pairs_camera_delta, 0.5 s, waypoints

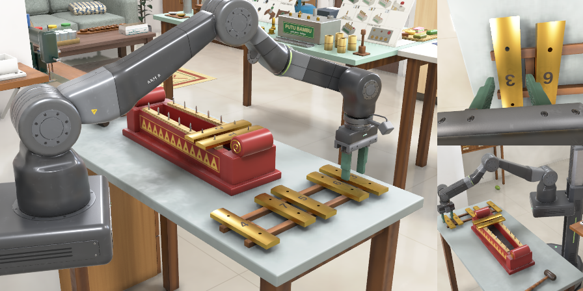R 338 66 1493, 0 93 38, -76 25 -60, 51. Base. Camera 1441, -1 -93 -37

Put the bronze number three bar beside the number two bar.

position x=-1 y=+11 z=+4 rotation rx=+0.0 ry=+0.2 rz=+0.1 | base forward=+0 left=+0 turn_left=+0.0
